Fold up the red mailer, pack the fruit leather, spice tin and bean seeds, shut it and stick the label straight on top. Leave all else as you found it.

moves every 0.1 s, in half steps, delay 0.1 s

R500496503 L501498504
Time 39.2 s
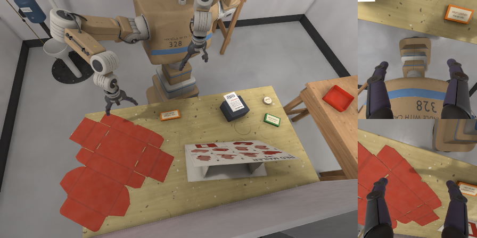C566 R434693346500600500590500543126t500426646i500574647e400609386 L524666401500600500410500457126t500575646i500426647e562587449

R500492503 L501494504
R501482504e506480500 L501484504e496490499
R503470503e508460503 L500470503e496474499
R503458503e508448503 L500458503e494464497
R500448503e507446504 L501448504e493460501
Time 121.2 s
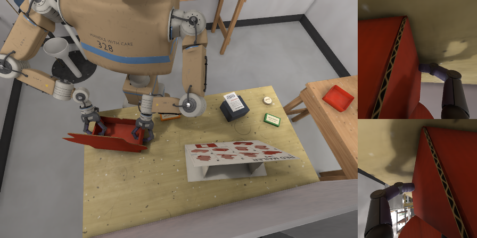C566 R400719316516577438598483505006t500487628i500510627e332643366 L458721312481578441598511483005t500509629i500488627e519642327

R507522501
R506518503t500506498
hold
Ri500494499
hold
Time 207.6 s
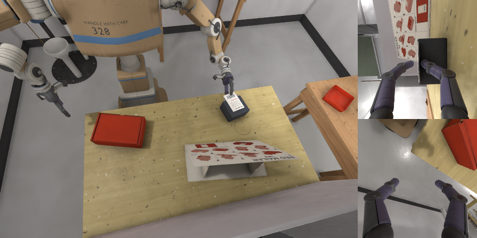C566 R363691342504598483566485426080t500451646i500548647e312603362 L583704381504500400499600500014t500516646i500485646e549658463

L496498501
hold
L499496501
hold
Lt500495500i500504500
hold
Lt500494500i500505500
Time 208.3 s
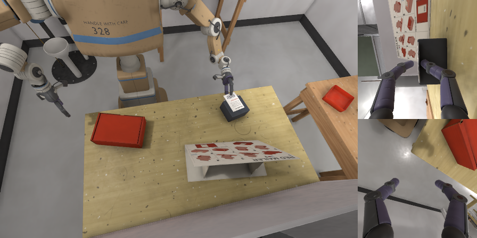C566 R363691342504598483566485426080t500451646i500548647e312603362 L582704381504500400500600500013t500515646i500485646e549658463

Lt500495500i500505500
Lt500495500i500505500
Lt500495500i500505500
Li500505500
Lt500496498i500506497
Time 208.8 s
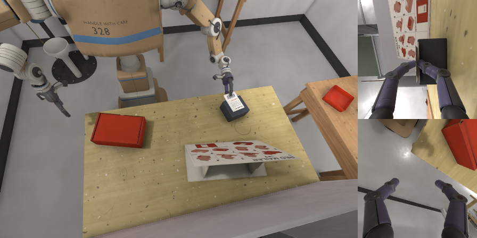C566 R363691342504598483566485426080t500451646i500548647e312603362 L582704381504500400500600500000t500507646i500491647e549658463

Lt500491495i500514493
Lt500485491i500521487
hold
L497494503t500485492i500521489
L496488507
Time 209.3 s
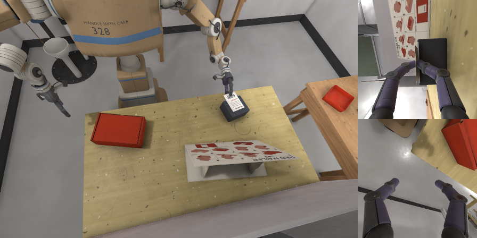C566 R363691342504599483566485426080t500451646i500548647e312603362 L582704381504500400499600500000t500505646i500493646e549658463

L494476514
L491456520504502501500
L490438524511502503500
L490422524520500509500
L487416521527500513500
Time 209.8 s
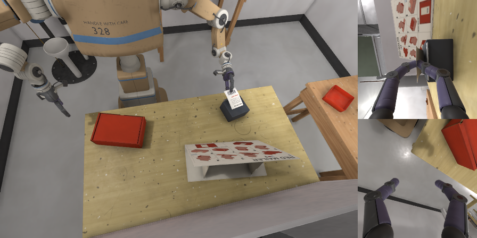C566 R363691343504598483566485426080t500451646i500548647e312603362 L581696385503505400498600505000t500505645i500494646e557645469

L486422517528502514500
L487434513524502513500
Re501500501 L491452508516500507500e517424441
L496468504507500504500
L499482504501500501500
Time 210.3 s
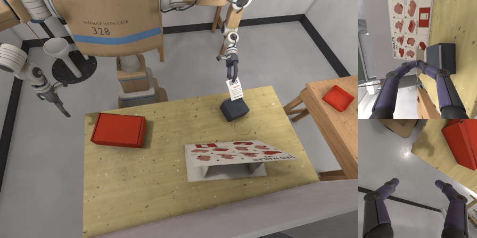C566 R363691342504599483566485426080t500451646i500548647e312603362 L579680389502528404488595528000t500505645i500494646e571609454

hold
hold
hold
B501498494
B502493479
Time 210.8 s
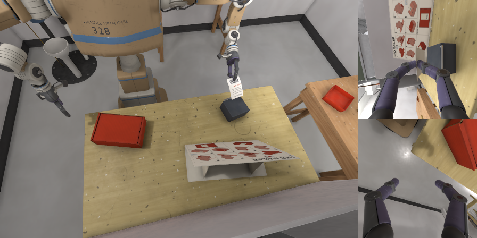C566 R363691342504598483566485426080t500451646i500548647e312603362 L579678389502529404487595528000t500505645i500494646e571607453

B504487462
B505484453
B505484454
B503489467
hold
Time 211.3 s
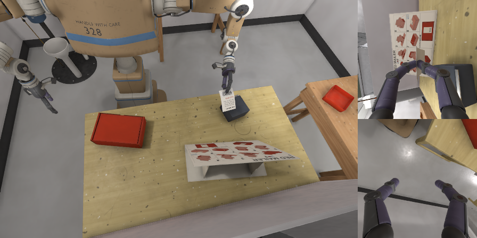C566 R346691348502599483556485419080t500451646i500548647e298603375 L565678367490529405491595530000t500505645i500494646e566607432

hold
hold
hold
hold
hold
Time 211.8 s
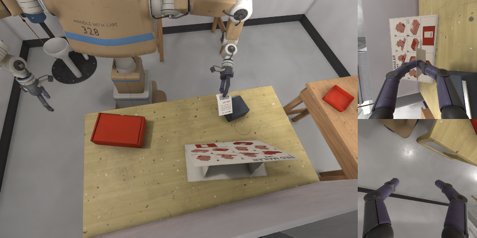C566 R343691350501598483554485417080t500451646i500548647e295603377 L563678363487529405492595530000t500505645i500494646e565607428

hold
hold
L487496498
L468496493503502500500e497488497
L441494485506504500500e499476496
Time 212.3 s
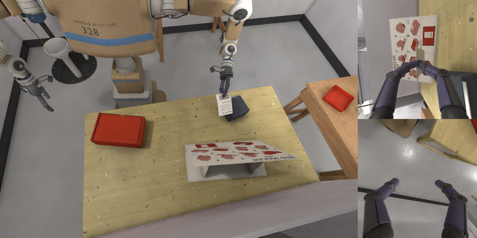C566 R343691350501598483554485417080t500451646i500548647e295603377 L562678363487529405492595530000t500505645i500494646e565607428

L417492478508506500500e497472494
L393492471510508501500e499470493
L380492467513510502500
L374490467513510502500
L373492468513510502500
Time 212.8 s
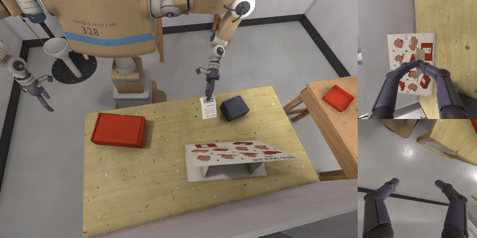C566 R343691350501598483554485417080t500451646i500548647e295603377 L539677356483536408493592537000t500505645i500494646e565601426

L372492467514512503500
L372492467514512503500
L372492467514510503500
L379490468513510502500
L404492474510510501500e467638521
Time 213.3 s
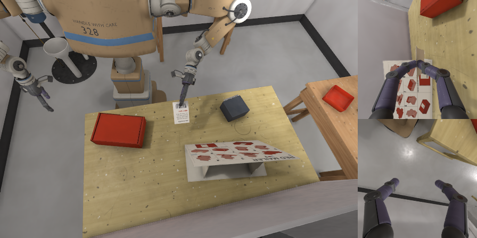C566 R343691350501598483554485417080t500451646i500548647e295603377 L505677347475546415495587549000t500505645i500494646e565616432

L431494478507506501500e472594486
L444498483507504501500e486538440
L439496481507506501500e494506411
L436494484507506501500e488502405
L427492485508506500500e475512398
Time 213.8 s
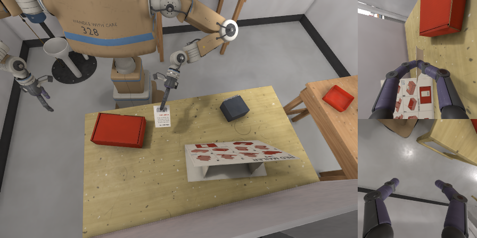C566 R343691350501598483554485417080t500451646i500548647e295603377 L484676341470552420497583555000t500505645i500494646e559637424

L420494484508506500500e463516388
L411494478510508501500e443498360
L394496472511508503500e412472323
L384494465511508500500e381450317
L381492462513508499500e365448346
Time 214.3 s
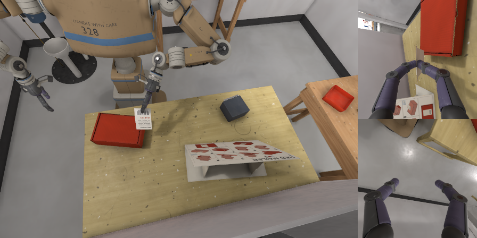C566 R343691350501598483554485417080t500451646i500548647e295603377 L461675335464557426499579561000t500505645i500494646e545638391

L383492464514508500500e371460394
L386496469514508500500
L404504477511506500500
L434516484507504501500
L465528495506502503500
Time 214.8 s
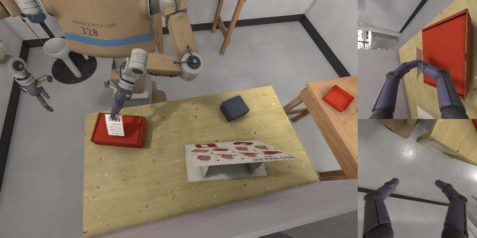C566 R342691350501598483554485417080t500451646i500548647e295603377 L430675326460565435505572569000t500505645i500494646e513631365

L487538507
L500540517507502501500
L504540527514502500500
L504536527520500500500
L503530520527500499500e489494494
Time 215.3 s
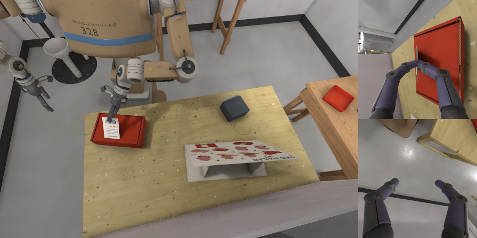C566 R343691350501598483554485417080t500451646i500548647e295603377 L426685328459569441505567574000t500505645i500494646e511637366

L503526514534500497500
L504524507540500497500
L501520501540500497500
L501516496537500497500e475476486
L501510496530500499500e477474486
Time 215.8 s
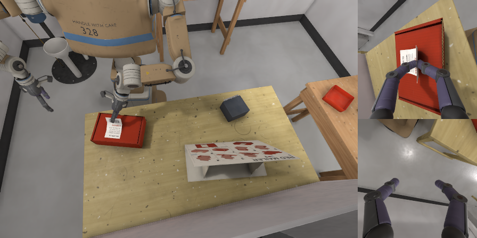C566 R342691350501598483554485417080t500451646i500548647e295603377 L426694331460585465506541591000t500505645i500494646e507635364

L503506497521500499500
L503502500513500499500
hold
hold
hold
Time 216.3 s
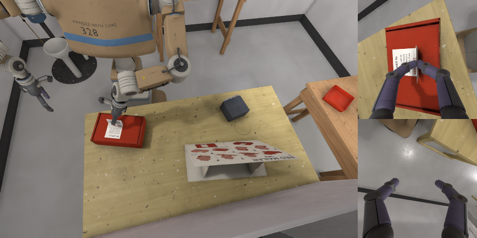C566 R342691350501598483554485417080t500451646i500548647e295603377 L426696330462590480506524597000t500505645i500494646e503631362

hold
hold
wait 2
L503498500503500500500t500492497i500510496
L503500500506500500500t500501500i500501500
L503500500508500500500t500502500i500498500
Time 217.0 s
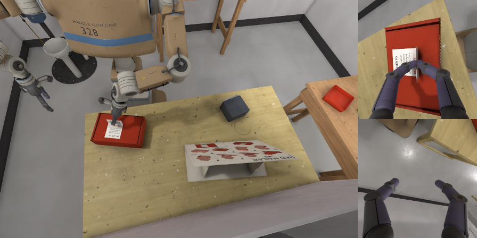C566 R342691350501598483554485417080t500451646i500548647e295603377 L426696330462590481506523597000t500505646i500493646e503631362

L503500500514500500500t500504500i500496500
L501502499520500500500t500511500i500489500
L503504497521500499500t500516500i500487500
L501504499523500497500t500516499i500490500
L503506500523500497500t500512499
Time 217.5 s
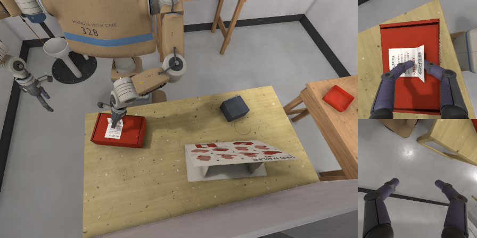C566 R342691350501598483554485417080t500451646i500548647e295603377 L426697329462592495507508600019t500519646i500483646e498629361

L501506501518500499500
L503506503514500500500t500503500
L503504503511500500500t500500501e470482496
L503506503510500499500t500498501
L501504501t500496501
